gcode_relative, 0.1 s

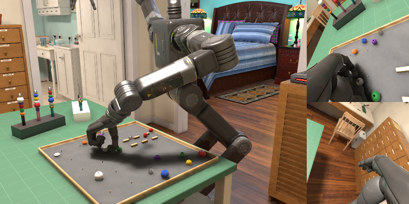R 416 -369 479, 0 0 -100, 100 0 0, 96, tips 15 -12 123, 21 106 124, 4 106 125, -13 107 122, -28 104 102. L 414 470 12, 0 1 -100, -76 64 0, 13, tips 18 -27 106, 18 -67 108, 6 -44 74, -10 -40 66, -22 -39 60. Base. Camera 479 1350 423, -24 -93 -28, -97 26 -1

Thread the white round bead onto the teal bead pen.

T2 G91 G1 X0.5 Y-0.1 Z-2.2 A0.0 B0.0 C0.0 S13.0
